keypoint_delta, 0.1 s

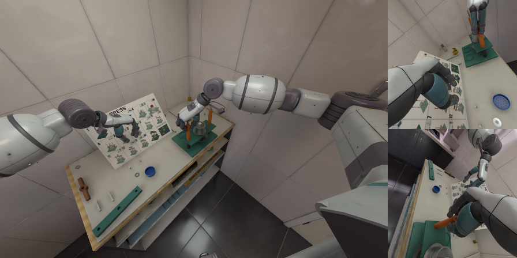R -31 497 499, -7 98 19, -95 -1 -31, 14, tips 20 39 153, 34 72 154, 9 75 154. L -326 508 440, -1 100 -1, -48 -1 -87, 25, tips 22 -35 153, 34 -80 155, 9 -80 155. Base. Head -15 46. Camera 1540, 0 72 70, 100 0 0

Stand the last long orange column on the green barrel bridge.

R501489500504500501496500499t501498500i500503500m500503500 L453500501t500500500i500500500m500500500 B500500500
